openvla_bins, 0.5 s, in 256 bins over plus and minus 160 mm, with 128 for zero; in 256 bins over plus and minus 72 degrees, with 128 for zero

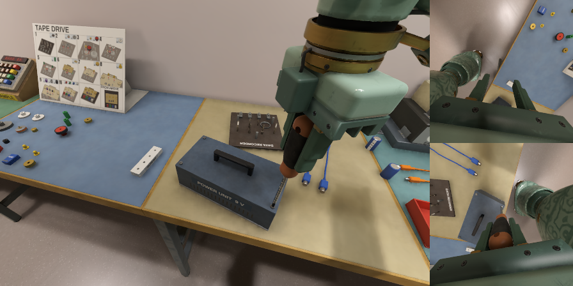R 113 12 253, 0 73 68, 19 67 -72, 33. L -360 -65 261, 0 73 68, 0 -68 73, 50. Base. Head 0 43. Camera 1255, 0 -73 -68

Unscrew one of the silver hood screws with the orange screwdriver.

126 127 129 128 53 58 1 128 128 128 128 128 128 117 128 128 128 128 128
